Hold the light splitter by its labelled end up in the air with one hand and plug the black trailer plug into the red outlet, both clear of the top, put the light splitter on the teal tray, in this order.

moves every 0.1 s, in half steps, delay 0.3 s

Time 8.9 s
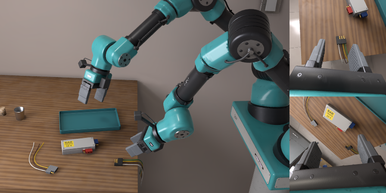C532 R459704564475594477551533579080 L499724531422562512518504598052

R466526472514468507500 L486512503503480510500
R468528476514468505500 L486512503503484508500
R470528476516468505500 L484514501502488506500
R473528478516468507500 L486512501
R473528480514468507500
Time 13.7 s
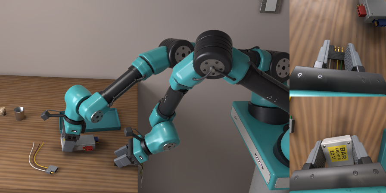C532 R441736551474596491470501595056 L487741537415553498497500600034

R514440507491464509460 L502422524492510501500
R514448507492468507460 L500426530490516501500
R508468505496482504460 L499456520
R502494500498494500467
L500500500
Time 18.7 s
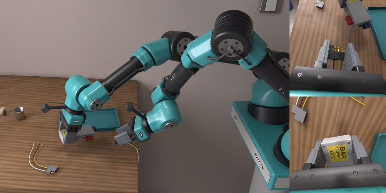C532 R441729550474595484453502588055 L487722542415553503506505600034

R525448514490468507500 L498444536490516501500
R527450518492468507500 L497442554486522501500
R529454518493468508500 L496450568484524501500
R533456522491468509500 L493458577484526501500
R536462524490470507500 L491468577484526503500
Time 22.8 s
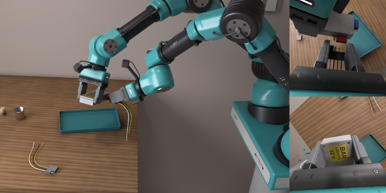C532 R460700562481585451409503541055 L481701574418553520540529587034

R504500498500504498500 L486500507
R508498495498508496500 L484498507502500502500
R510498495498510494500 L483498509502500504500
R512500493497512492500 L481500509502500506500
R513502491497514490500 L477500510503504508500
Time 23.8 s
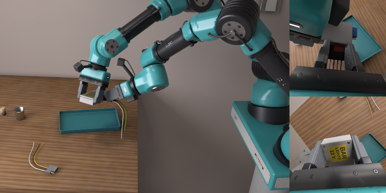C532 R460700562479585451410503544056 L476701577417551520540530587034

L480498507500500500500
L480498507502498504500
L482498507
R513502491497512492500 L484498505502502504500
R508502493498506496500 L488498503
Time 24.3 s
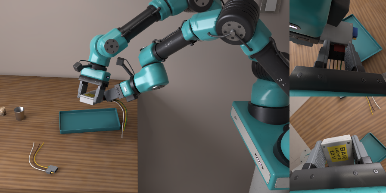C532 R460700562480585451410503543056 L476701577417553519539530587034

R502504496500498498500 L494498502500500502500
R498504500500494500500 L498500500500500500500
R496502500500494502500 L502500500500502498500
R498500500 L502498500
R500500500500498500500 L500498500
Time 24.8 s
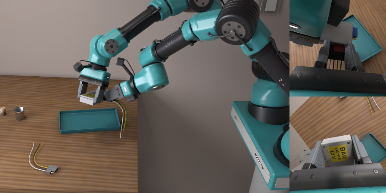C532 R460700562481585451409503541056 L476701577417553519539530587034

R502500500500500500500
hold
L500498500500500502500
hold
hold
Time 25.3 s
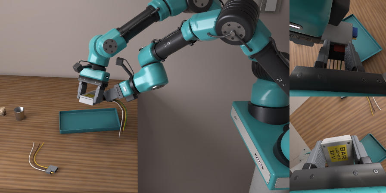C532 R460700562481585451409503541055 L476701577418554519539530587034

hold
hold
hold
hold
hold
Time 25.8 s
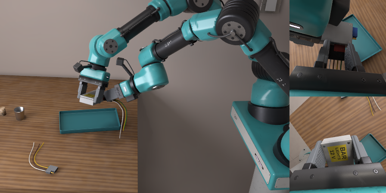C532 R460700562481585451409503541055 L476701577417553519539530587034

hold
hold
hold
hold
L500500500498500500520
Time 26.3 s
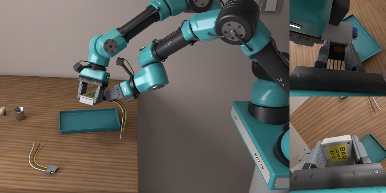C532 R460700562481585451409503541055 L476701577418553519539530587034

hold
hold
hold
hold
L512492499
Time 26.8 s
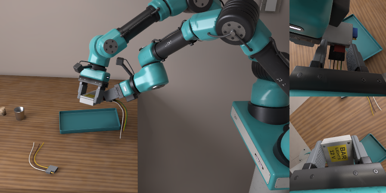C532 R460700562481585451409503541055 L476701577417553518539530587054

L528478496
L549470489500500496500
R498500500 L569468482499500490500
R491506509 L586470472497502482500
R481512523502504500500 L596476468495502478500
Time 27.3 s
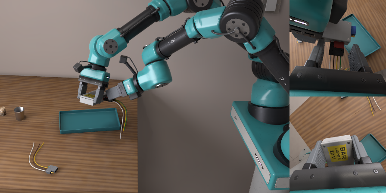C532 R460700562481585451409503541055 L484696575419555518540530587054

R472522536504512496500 L600482465495500478500
R467530542508520493500 L602486463497500478500
R463538546510526493500 L600490461497500480500
R465540546510530493500 L602492461497500482500
R467546546510532493500 L596494464497502484500
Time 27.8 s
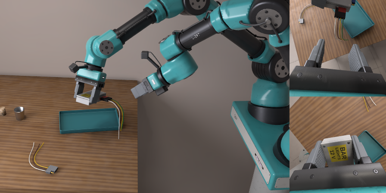C532 R453706570479587456414504551055 L511690566430570516545525586054

R471546542510532493500 L584496466497502486500
R473550540511532491500 L566500472497500490500
R476552536511532491500 L547500481
R480554535512532493500 L527500490
R484552531510530493500
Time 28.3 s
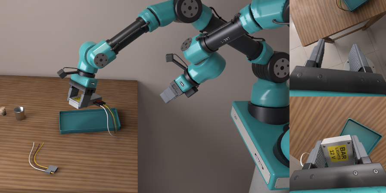C532 R445719582475593472433504574055 L533689557438577514548523585054

R486552527509530491500
R488552527509530491500
R490556525508522495500
R490560525506514498500
R491552519
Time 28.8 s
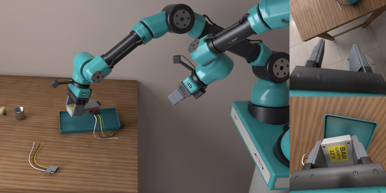C532 R441732589476596486455501589055 L535689556438578514548523585054

R495538512
R497524508
R500514502
R500506500
R500504500500500500500
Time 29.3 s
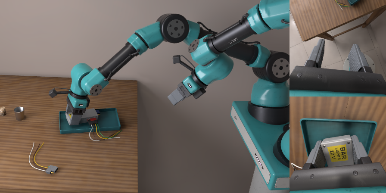C532 R439745594476597490461500592055 L535689556439578514548523585054

hold
hold
R498504500500500502517
hold
R500500500
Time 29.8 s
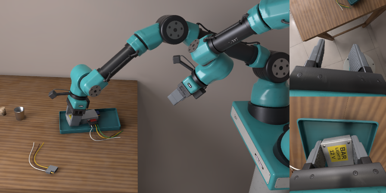C532 R439745594477597490460500592057 L535689556439578514548523585054

hold
R500492500
R502476504
R503456510
R501436520
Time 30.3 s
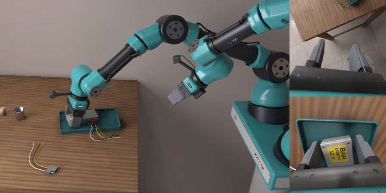C532 R439745594476597490461500592072 L535689556439578514548523585054

R500424534
R499420554
R496426566
R494438569
R494454561
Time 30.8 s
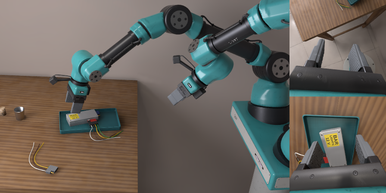C532 R439727602476596490460500592072 L535689556439578514548523585054

R495468548
R496480532
hold
hold
R500500500
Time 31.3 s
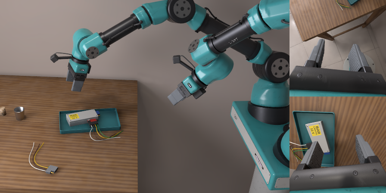C532 R437715617476596490460500592072 L535689556439578514548523585054

hold
R500500500
hold
hold
hold
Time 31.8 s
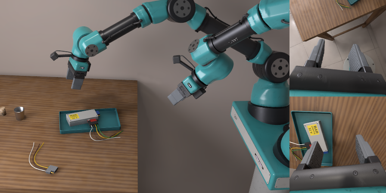C532 R437715617476596490460500592072 L535689556439578514548523585054

hold
hold
hold
hold
hold
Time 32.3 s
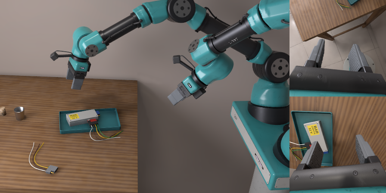C532 R437715617476596490460500592072 L535689556439578514548523585054

done
